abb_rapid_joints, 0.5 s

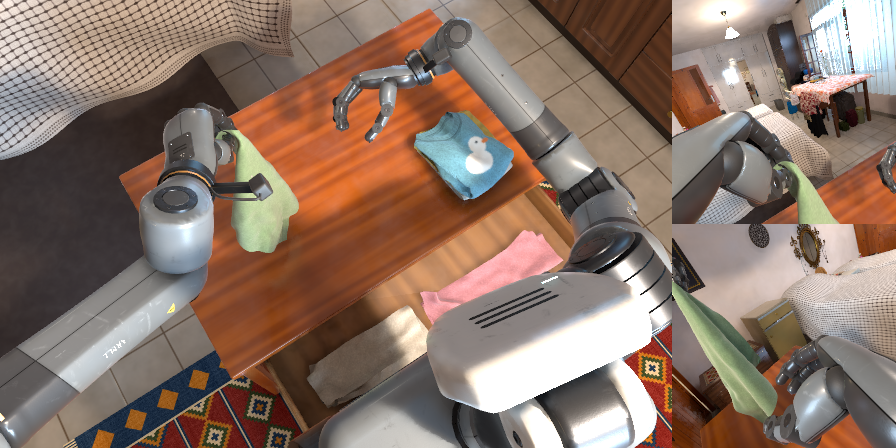R joints 17 40 -4 93 105 -80 4, 528 -180 981, -47 74 -47, 84 54 0, 38, tips 17 20 124, 26 74 125, 6 74 124, -15 74 121. L joints 127 83 -130 141 21 -33 125, 517 44 1167, 25 -42 -88, -94 12 -32, 0, tips 16 -47 120, 24 -56 125, 6 -54 124, -13 -50 121. Torso joints 695. Base. Camera 110 117 1834, 31 -18 -93, -53 -85 -1
T_ROB_R: MoveAbsJ [17.2,40.1,-4.1,92.8,105.3,-79.9,4.1], vmax, fine, tool0;
T_ROB_R: g_MoveTo 37.9;
T_ROB_R: Set_thumb [17.2,19.6,123.9];
T_ROB_R: Set_index [26.0,73.9,124.8];
T_ROB_R: Set_middle [5.6,74.1,124.5];
T_ROB_R: Set_ring [-15.0,74.3,121.1];
T_ROB_L: MoveAbsJ [126.9,83.2,-130.3,140.9,21.4,-33.0,125.0], vmax, fine, tool0;
T_ROB_L: g_MoveTo 0.0;
T_ROB_L: Set_thumb [16.3,-46.7,120.5];
T_ROB_L: Set_index [24.3,-56.0,124.8];
T_ROB_L: Set_middle [5.6,-54.4,123.6];
T_ROB_L: Set_ring [-12.9,-50.3,121.1];
Set_torso [694.7];
Set_base [0.0,0.0,0.0];

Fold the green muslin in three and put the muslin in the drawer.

T_ROB_R: MoveAbsJ [17.8,40.0,-4.3,92.3,105.2,-79.9,4.1], vmax, fine, tool0;
T_ROB_R: g_MoveTo 37.6;
T_ROB_R: Set_thumb [17.1,19.8,123.9];
T_ROB_R: Set_index [26.1,73.8,124.8];
T_ROB_R: Set_middle [5.6,74.7,124.5];
T_ROB_R: Set_ring [-15.2,74.7,121.1];
T_ROB_L: MoveAbsJ [127.0,83.9,-130.5,140.1,21.4,-29.3,122.1], vmax, fine, tool0;
T_ROB_L: Set_thumb [21.3,-70.2,107.6];
T_ROB_L: Set_index [22.3,-37.2,116.3];
T_ROB_L: Set_middle [5.6,-46.6,120.0];
T_ROB_L: Set_ring [-12.9,-50.2,121.2];
